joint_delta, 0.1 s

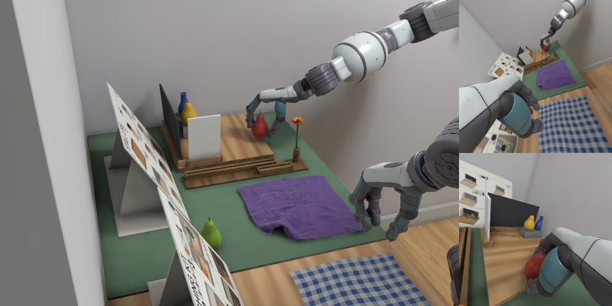R joints 54 59 -60 106 6 -52 94, 734 -337 65, 33 14 -94, 89 -39 25, 47, tips 21 22 153, 30 90 155, 6 89 154. L joints 96 92 -92 129 91 -41 -18, 487 352 236, 0 0 -100, -64 77 0, 23, tips 22 -36 154, 30 -80 155, 6 -80 154. Torso joints 499. Base. Camera 705 1078 807, 8 -85 -51, -100 -10 1

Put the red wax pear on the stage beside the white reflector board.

R547459483446533540443485t501508499i500494499m500498499 L501501501501502500499501t500500500 T499 B500500500
